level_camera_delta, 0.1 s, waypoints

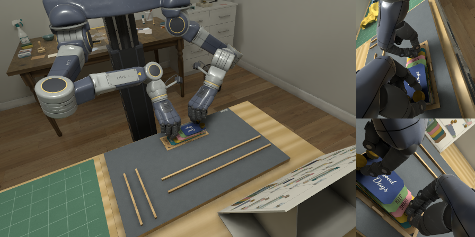R -58 526 578, -9 99 -5, 56 1 -83, 0, tips 14 41 124, 23 48 124, 6 49 125, -10 43 58, -21 41 52. L 44 506 639, 0 100 -1, 74 0 67, 7, tips 14 -31 124, 18 -61 126, 7 -45 69, -10 -41 62, -21 -41 55. Base. Camera 571, -4 61 79, 100 6 0

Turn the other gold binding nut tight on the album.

R498506501501499500500t502506498i500498499m500498499r500500500l500500500 L501501499501499499493t494485498i505514497m500500499r500500500l500500500 B500500500
